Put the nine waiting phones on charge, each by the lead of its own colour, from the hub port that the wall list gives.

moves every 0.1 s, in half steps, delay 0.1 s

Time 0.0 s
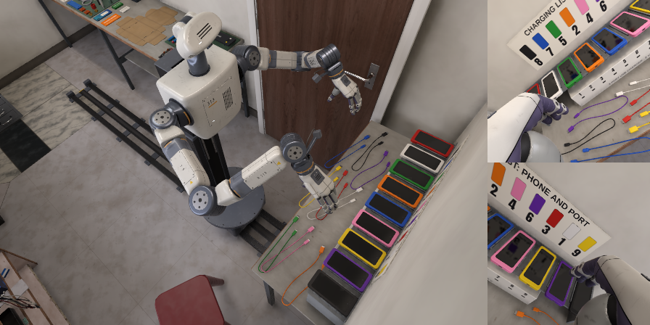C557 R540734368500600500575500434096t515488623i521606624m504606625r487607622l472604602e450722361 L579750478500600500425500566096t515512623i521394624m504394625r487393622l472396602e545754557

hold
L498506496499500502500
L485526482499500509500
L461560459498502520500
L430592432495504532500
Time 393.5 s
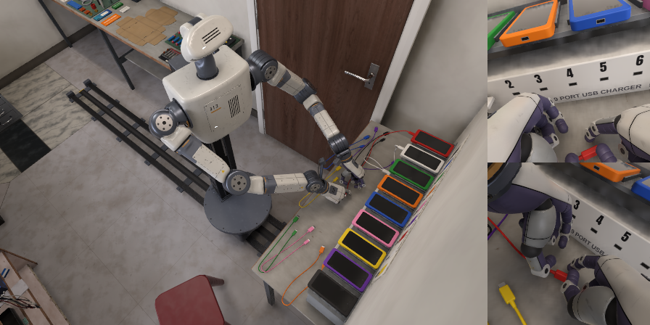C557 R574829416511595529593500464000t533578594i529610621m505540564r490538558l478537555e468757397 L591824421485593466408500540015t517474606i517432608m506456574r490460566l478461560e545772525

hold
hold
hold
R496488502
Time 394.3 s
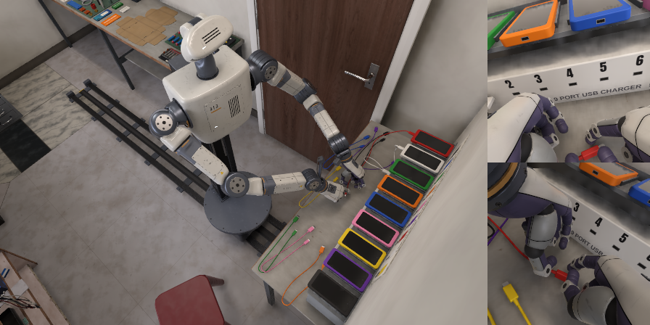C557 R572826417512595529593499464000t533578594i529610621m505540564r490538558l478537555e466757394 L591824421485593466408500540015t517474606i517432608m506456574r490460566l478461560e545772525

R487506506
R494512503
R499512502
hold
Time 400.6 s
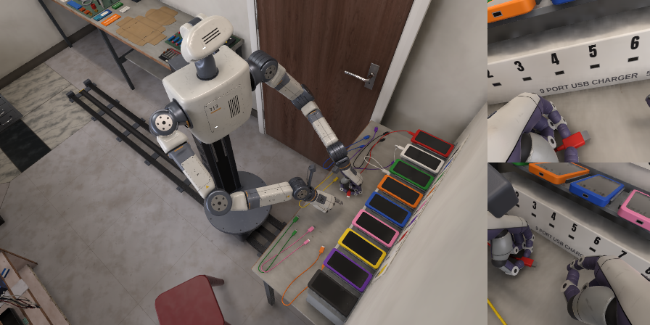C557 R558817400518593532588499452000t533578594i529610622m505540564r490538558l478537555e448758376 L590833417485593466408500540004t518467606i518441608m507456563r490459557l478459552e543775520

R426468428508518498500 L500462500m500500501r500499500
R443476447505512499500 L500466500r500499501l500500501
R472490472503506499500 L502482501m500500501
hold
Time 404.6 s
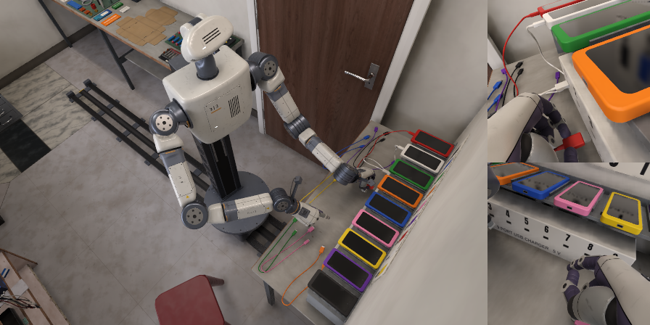C557 R543810385525591534581500441000t533578594i529610622m505540564r490538558l478537555e430757366 L611822419532592477435504424004t518468606i518440608m507456565r490458557l478459552e534782481

hold
L503502499
L505502499499500502500
L505500499
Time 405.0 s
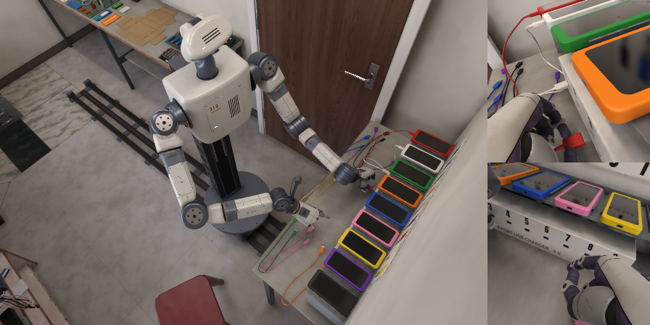C557 R543810385525591534581500441000t533578594i529610622m505540564r490538558l478537555e430757366 L612822419532592477435504424004t518468606i518440608m507456565r490458557l478459552e534782481

L504500498
L505500496
L506500494
hold
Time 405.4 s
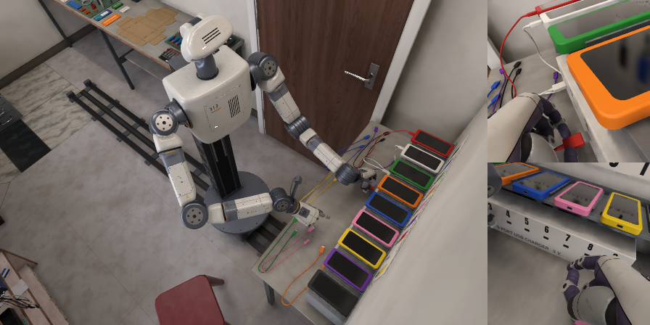C557 R543810385525591534581500441000t533578594i529610622m505540564r490538558l478537555e430757366 L613822418531592477435503424004t517468606i518440608m507456565r490458557l478459552e535781480

Lt501499499
Lt501498499i501505497m500499499
Lt501497499i501506497r500500499l501500499
Lt501494497i501509495l501500500
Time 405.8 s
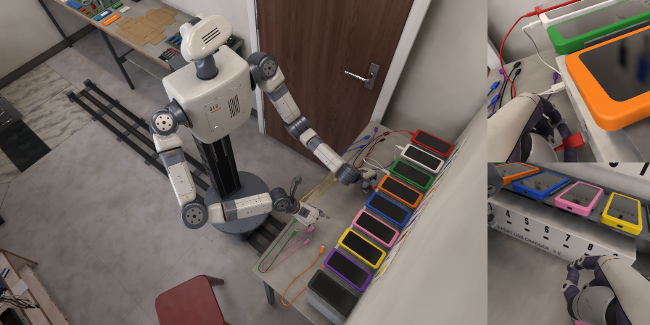C557 R543810385525591534581500441000t533578594i529610622m505540564r490538558l478537555e430757366 L613822418531592477435503424005t517467606i518440608m507455564r490458557l478459552e535781479

L502500497t502485492i503517490m500500501r500500501
L503500495t504475484i506525481r500500501
L506500494t505472480i507527477m500500499r500499500
L507498492t505470479i507529476r500499499l500500499
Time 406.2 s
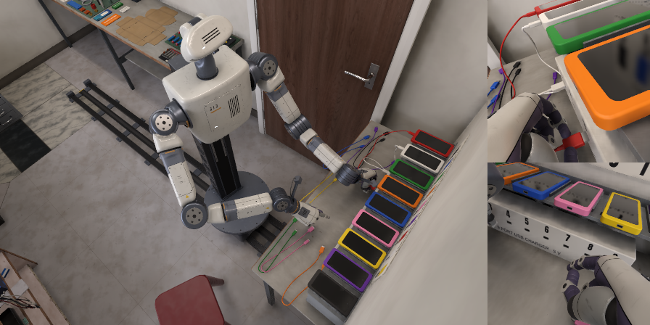C557 R543810385525591534581500441000t533578594i529610622m505540564r490538558l478537555e430757366 L613822418531592477435503424004t518467606i519441608m507455565r490458558l479459552e535781479

L508498491
L509498489m500500499r500500499
Li508529475
hold
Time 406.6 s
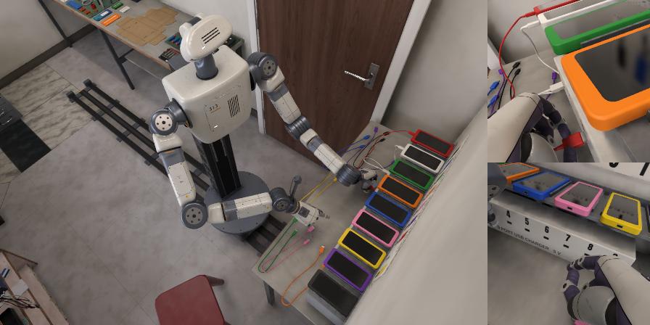C557 R543810386525591534581500441000t533578594i529610622m505540564r490538558l478537555e430757366 L613822417531592477435503424004t517466606i518440609m507455563r490457557l478459551e535781478

hold
L503496490
L504496489
L508496486
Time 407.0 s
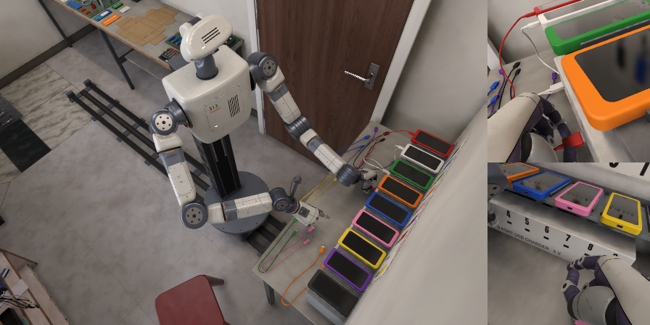C557 R543810386525591534581500441000t533578594i529610622m505540564r490538558l478537555e430757366 L613822417531592477435503424004t517466606i518439609m507455563r490457556l478459551e535781478

L511496485
L512496484
L511498485
L511498485
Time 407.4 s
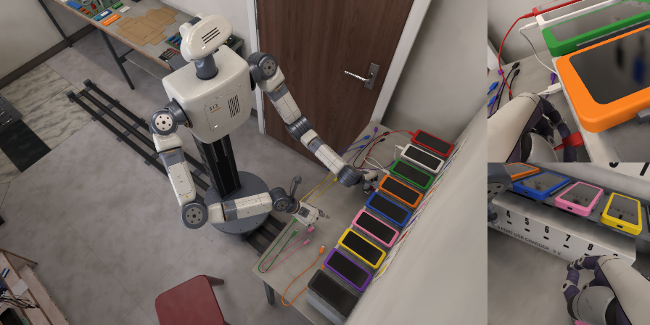C557 R543810386525591534581500441000t533578594i529610622m505540564r490538558l478537555e430757366 L614822416531592477435503424003t517466606i518439609m507455563r490457556l478459551e536780477

hold
hold
hold
L507500495t502484491i504518490
L502500504500500500500t500501500i500501500
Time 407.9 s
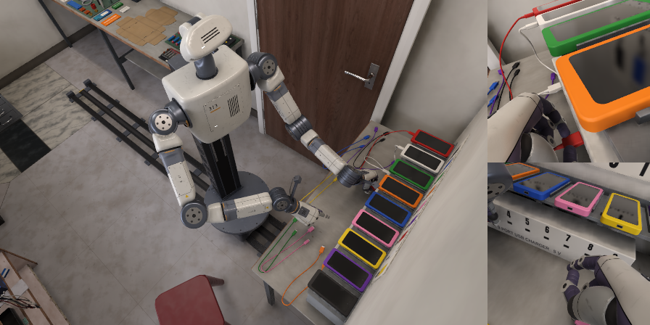C557 R543810386525591534581500441000t533578594i529610622m505540564r490538558l478537555e430757366 L614822416531592477435503424003t517465606i518439608m507455563r490457556l478459551e536780476

L502502504t500502500i500498500
L501502503t500504500i499495500
Lt500508501i499492500m500501503r500501502l500501501
Lt500508501i499494499m500500506r500502504l500501504
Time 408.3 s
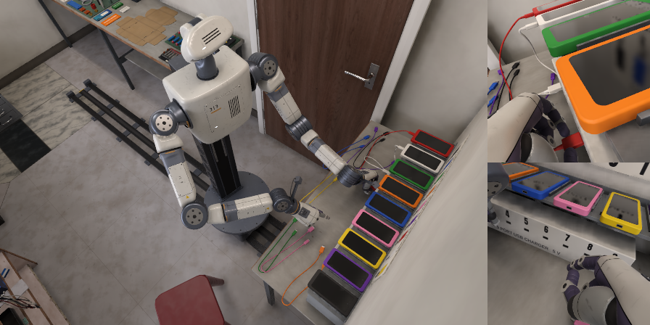C557 R543810385525591534581500441000t533578594i529610622m505540564r490538558l478537555e430757366 L614822417531592477435503424008t517469607i517436609m507455563r490457556l478459551e536780477

L495498504t500504500i500497499m500500506r500501503l500501503
L489496507t500500499m500500506r500503504l501501505
L483492513i500501500m500501505r500501505l501501504
L481488517m500501504l501501504
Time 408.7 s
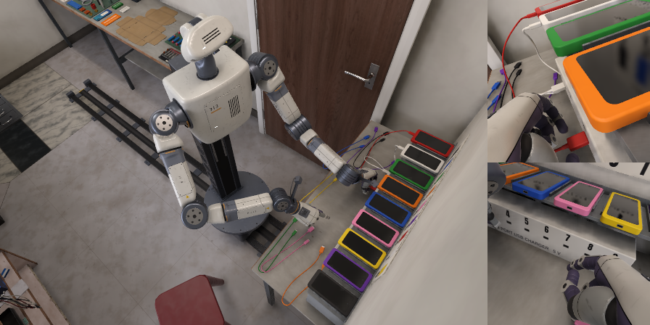C557 R543810385525591534581500441000t533578594i529610622m505540564r490538558l478537555e430757366 L612821418531592478435503424015t517474606i517432608m507456572r490461562l479461557e534781479

L486490513r500499503
Lr500500502
Ll500500501
L501502498m500500501
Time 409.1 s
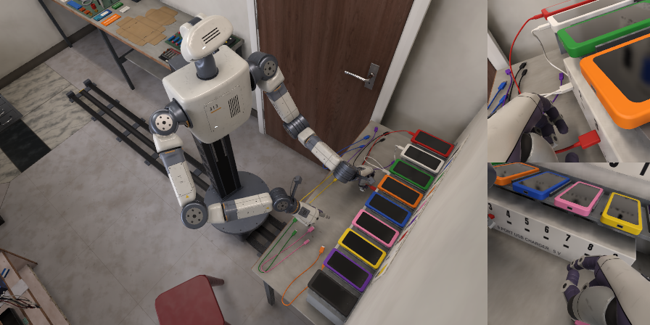C557 R543810385525591534581500441000t533578594i529610622m505540564r490538558l478537555e430757366 L610820420531592478435503424014t517474606i517433608m507457574r490460566l479461559e533782481

L500498500500504500500
L491478508500516500500
L483458518501528498500
L480448523501534498500e506506570
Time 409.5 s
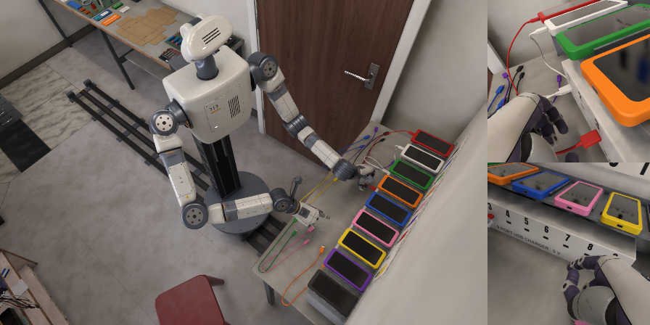C557 R543810385525591534581500441000t533578594i529610622m505540564r490538558l478537555e430757366 L609817421529592476430503429014t517474606i517433608m507457574r490460566l479461560e533783484

L479446520500536500500e510500570
L479446520499536502500e511496569
L477446519500536500500
L476442521500538500500
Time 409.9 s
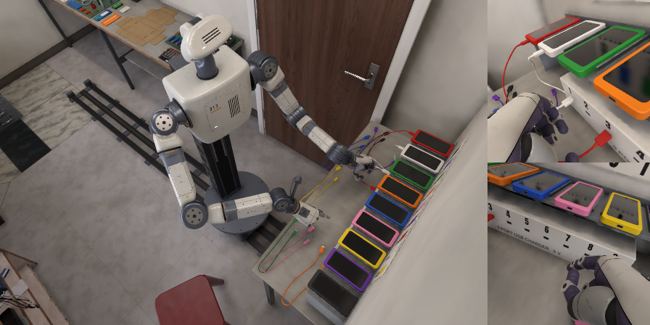C557 R543810385525591534581500441000t533578594i529610622m505540564r490538558l478537555e430757366 L604806425522592469414504449014t517474606i517433608m507457574r490460566l479461560e534783498

L474436525500536500500
L472424528500536500500
L470418529500534500500e527476557
L469412530499534502500e532470553
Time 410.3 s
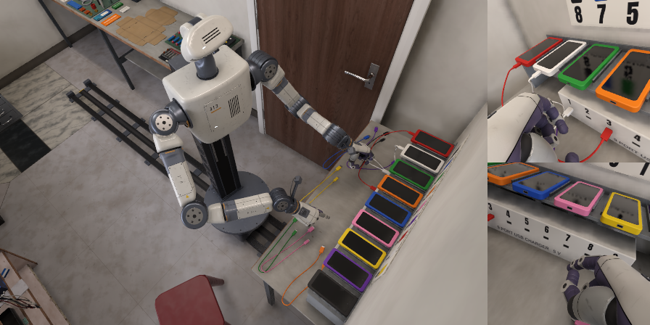C557 R543810385525591534581500441000t533578594i529610622m505540564r490538558l478537555e430757366 L598792430514592464404504473014t517474606i517433608m507457574r490460566l479461560e537781511

L467408529499532502500e531470546
L467408529502532501500e529468538
L468416528502528501500e528470528
L480446519500518500500
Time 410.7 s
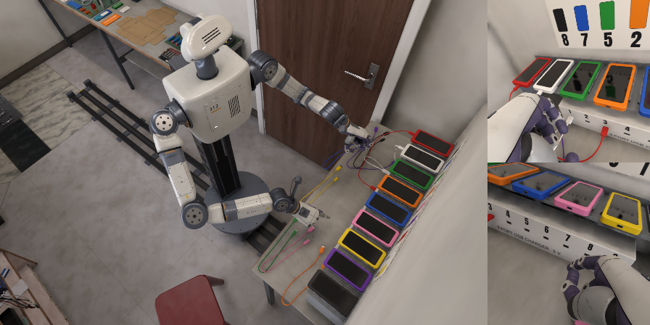C557 R543810385525591534581500441000t533578594i529610622m505540564r490538558l478537555e430757366 L591773436505593463400504496014t517474606i517433608m507457574r490460566l479461560e543775521

hold
hold
hold
L501500498
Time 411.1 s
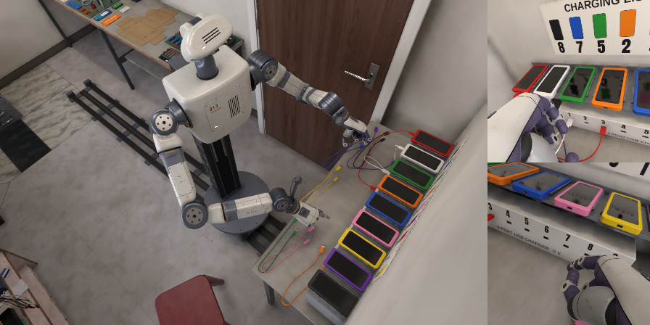C557 R543810385525591534581500441000t533578594i529610622m505540564r490538558l478537555e430757366 L589768438503592462400504501014t517474606i517433608m507457574r490460566l479461560e545772523

L498500499
L489508491501506503500
L461524471503518511500
L423544445506534522500
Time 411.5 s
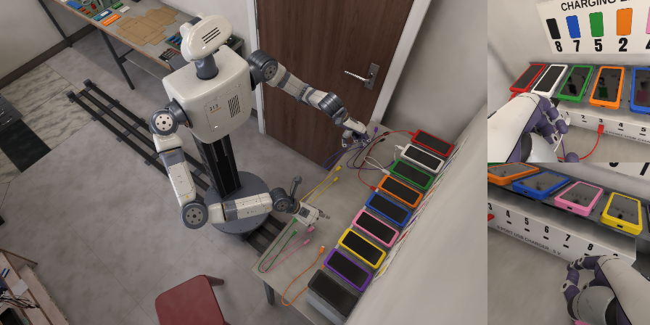C557 R543810385525591534581500441000t533578594i529610622m505540564r490538558l478537555e430757366 L587769436501593462400502504014t517474606i517433608m507457574r490460566l479461560e545772523

L381560422509552533500e497514461
L340564413510566538500e496516454
L309560418510576543500e493518448
L298546435508580542500e491518444
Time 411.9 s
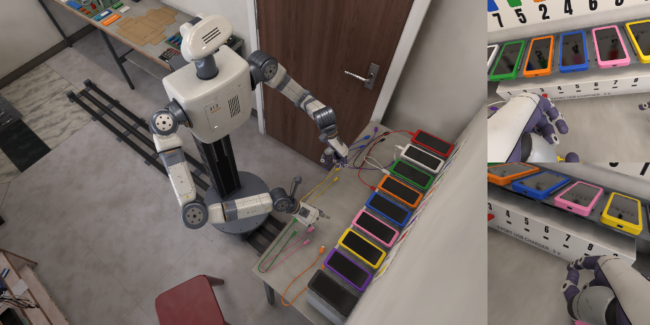C557 R543810385525591534581500441000t533578594i529610622m505540564r490538558l478537555e430757366 L559781421466591475411478541014t517474606i517433608m507457574r490460566l479461560e544775515

L304532456508578539500e491514447
L322520476505570535500e493512452
L362508492505556528500e494508462
L405502501502540520500e494506474
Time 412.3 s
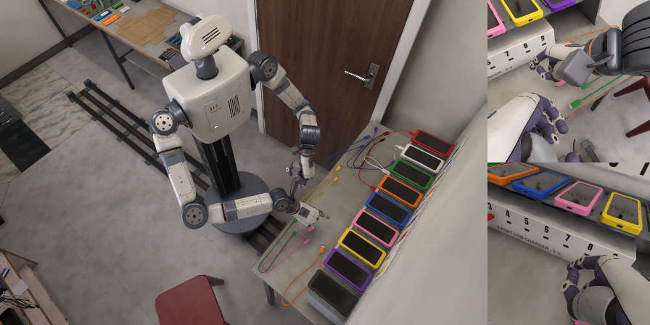C557 R543810385525591534581500441000t533578594i529610622m505540564r490538558l478537555e430757366 L519787414438579505452457576014t517474606i517433608m507457574r490460566l479461560e543778504

L452500503501520510500e498502487
L486500501500506504500
hold
hold
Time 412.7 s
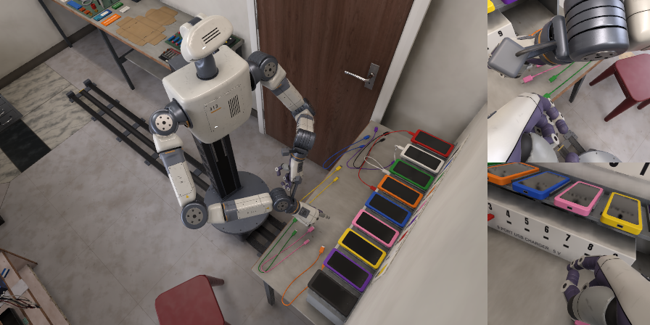C557 R543810385525591534581500441000t533578594i529610622m505540564r490538558l478537555e430757366 L510787414435574515465453581014t517474606i517433608m507457574r490460566l479461560e542779500

hold
R498500499
R495498493500502500500
R486494480497504501500e484508500
R474490464496508502500e471514502
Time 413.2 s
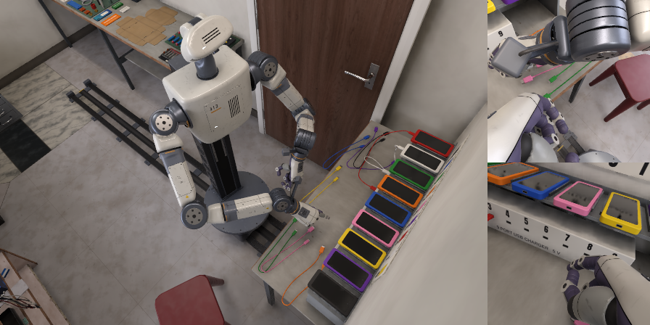C557 R543810385525591534580500441000t533578594i529610622m505540564r490538558l478537555e430757366 L510787414435574514465453581014t517474606i517433608m507457574r490460566l479461560e542779501

R460488449494512506500e459518504
R447482432492514507500e449518505
R429478418488518509500e437520505
R410476404486522513500e427520507
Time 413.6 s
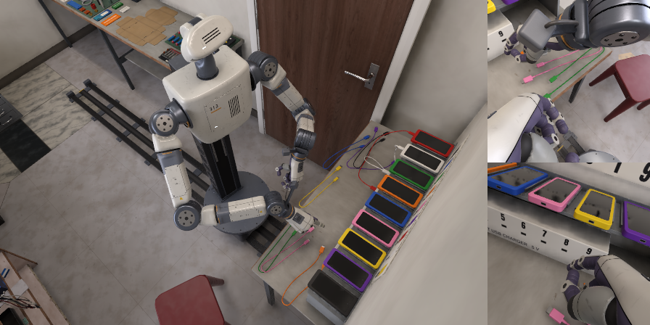C557 R535807374524593528576500435000t533578594i529610622m505540564r490538558l478537555e422761366 L510787414434574514465453581014t517474606i517433608m507457574r490460566l479461560e542779501

R388472390484524516500e419518509
R369466383482526520500e412514512
R349460381478528522500e409508514
R333454386478530527500e407504518
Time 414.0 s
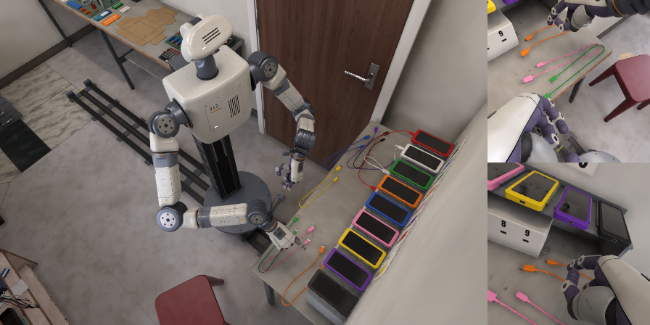C557 R513801352518597513564499423000t533578594i529610622m505540564r490538558l478537555e405764368 L510787414434574514465453581014t517474606i517433608m507457574r490460566l479461560e542779501

R320446392476532530500e408496519
R315440405478532531500e411490518
R311432419477532533500e414484517
R319426438478530534500e421480517
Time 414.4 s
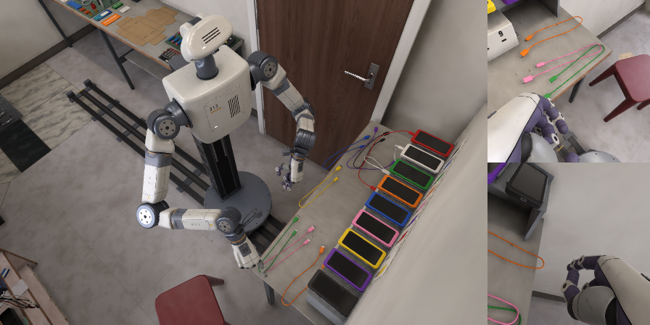C557 R476791328500600495545496411000t533578594i529610622m505540564r490538558l478537555e386763371 L510787414434574514465453581014t517474606i517433608m507457574r490460566l479461560e542779501

R333422457479528532500e431476516
R355424472483524529500e441476515
R377432485485522526500e452476512
R401440492487518523500e461478508
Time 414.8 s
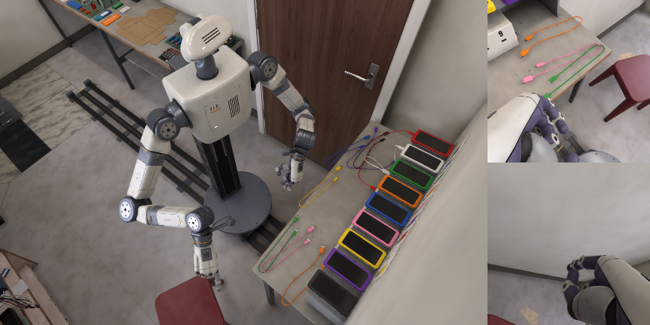C557 R440775318477596483528490405000t533578594i529610622m505540564r490538558l478537555e370759375 L510787414434574514465453581014t517474606i517433608m507457574r490460566l479461560e542779501

R426452497490514517500e472482505
R452468500496510511500e483488502
R475484499499506506500e493494500 L500500500
R491494499
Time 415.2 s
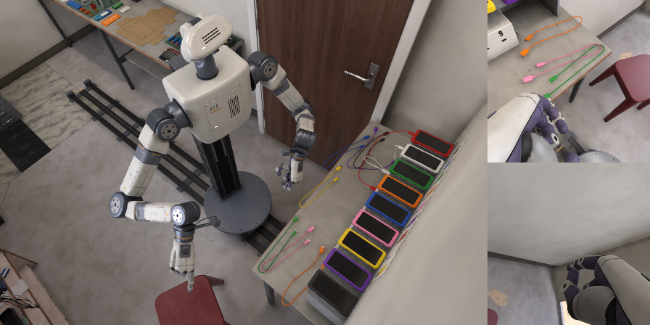C557 R423764316464591479520486403000t533578594i529610622m505540564r490538558l478537555e364755376 L510787414435574514465453581014t517474606i517433608m507457574r490460566l479461560e542779501

R500500500499500502500
hold
hold
hold
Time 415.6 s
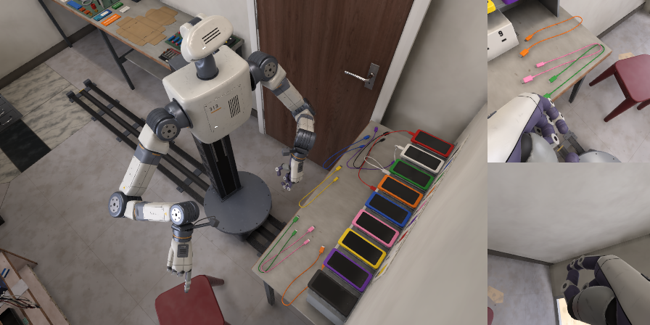C557 R422764316462590479519486403000t533578594i529610622m505540564r490538558l478537555e363755376 L510787414435574514465453581014t517474606i517433608m507457574r490460566l479461560e542779501

hold
B500499503
B499499509
B498500517
B497500526
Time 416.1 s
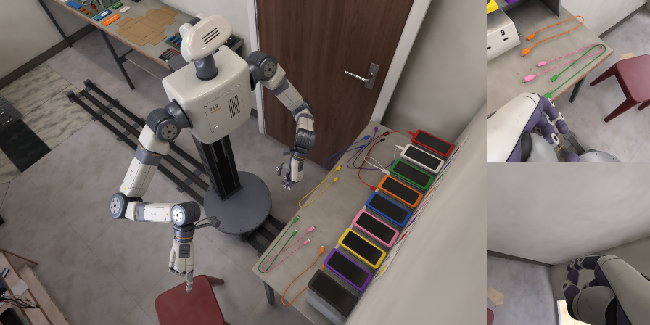C557 R424764316463590479521486403000t533578594i529610622m505540564r490538559l478537555e364755376 L511787415434574513464453581014t517474606i517433608m507457574r490460566l479461560e542779502

B496499534
B495499542
B493499548
B492499555
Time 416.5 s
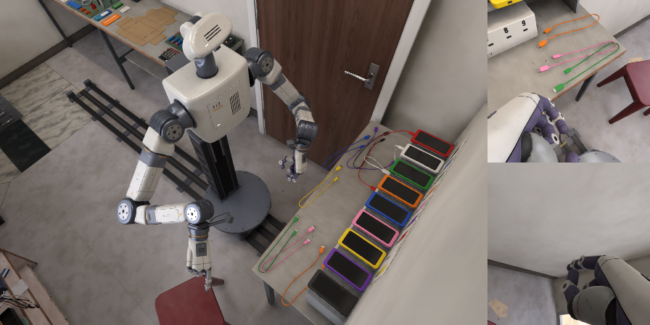C557 R440764316465590475531486406000t533578594i529610622m505540564r490538558l478537555e373755370 L516787424433574506456453577014t517474606i517433608m507457574r490460566l479461560e538779512

B492499561
B491500567
B490500572
B489500576
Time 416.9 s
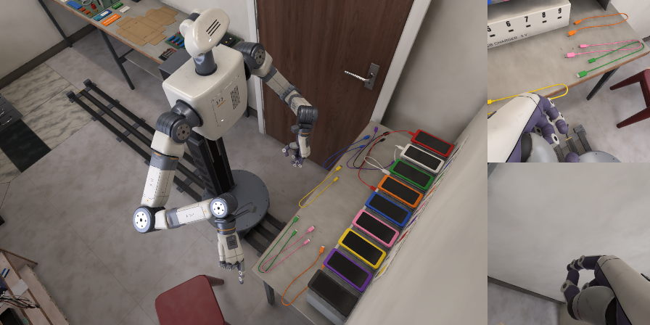C557 R467764321470590469547486413000t533578594i529610622m505540564r490538558l478537555e390755362 L522787441433574494442453567014t517474606i517433608m507457574r490460566l479461560e528779530

B489502579
B488503582
B487502584
B487503586
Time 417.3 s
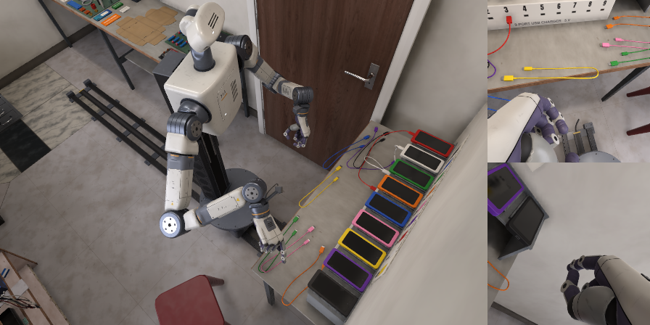C557 R500764336478590463566486426000t533578594i529610622m505540564r490538558l478537555e416755357 L525787465436574479428453552014t517474606i517433608m507457574r490460566l479461560e511779553

B488505586
B488506585
B489506585
B489506583
